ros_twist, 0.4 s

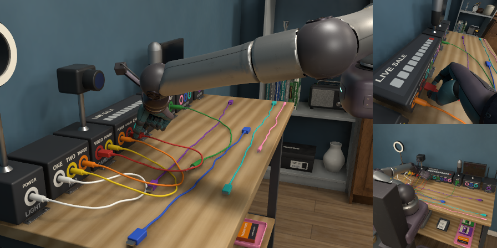R 638 136 848, 48 -3 -88, -3 -100 3, 8, tips 17 30 125, 16 60 125, 7 45 63, -10 43 56, -22 42 51. Base. Camera 184 998 1196, 33 -89 -32, -94 -35 0

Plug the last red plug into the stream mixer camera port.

twist: {linear: {x: 0.008, y: 0.001, z: -0.002}, angular: {x: 0.00, y: 0.00, z: 0.00}}
gripper: {position: 0.000}
thumb: {thumb_x: 0.002, thumb_y: 0.022, thumb_z: -0.009}
index: {index_x: 0.005, index_y: -0.018, index_z: -0.008}
middle: {middle_x: 0.000, middle_y: 0.000, middle_z: 0.000}
ring: {ring_x: 0.000, ring_y: 0.000, ring_z: 0.000}
little: {little_x: 0.000, little_y: 0.000, little_z: 0.000}
cmd_vel: {linear: {x: 0.000, y: 0.000}, angular: {z: 0.000}}
